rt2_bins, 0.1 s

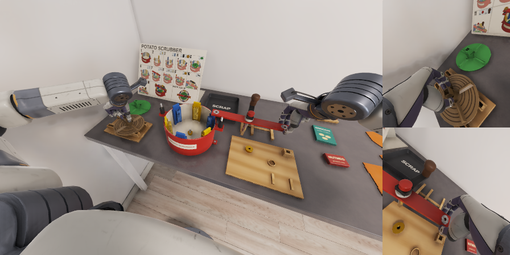R 546 -188 137, 0 0 -100, 100 1 0, 30, tips 15 25 124, 25 70 125, 5 70 125, -10 43 55, -22 42 51. L 437 462 75, 0 0 -100, -30 -95 0, 28, tips 15 -26 124, 24 -69 125, 7 -69 125, -10 -42 57, -22 -41 51. Base. Camera 125 27 477, 64 23 -73, 34 -94 0

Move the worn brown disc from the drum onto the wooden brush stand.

0 128 128 128 128 128 128 214 128 128 128 128 128 128 128 128 128 128 128 128 128 128 128 128 128 128 128 128 128 165 128 128 128 128 128 128 128 128 128 128 128 129 128 128 129 128 128 128
